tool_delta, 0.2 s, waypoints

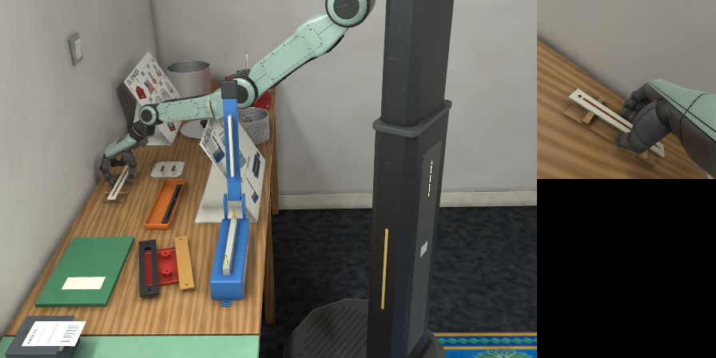R -537 908 1783, -6 100 0, -100 -6 5, 38, tips 19 27 148, 31 84 150, 8 84 149, -13 48 80. Base. Camera 941, -2 46 89, 100 4 0

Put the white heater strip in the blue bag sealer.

R500499508501500500499t500500500i500500500m500500500r500500500 B500500500
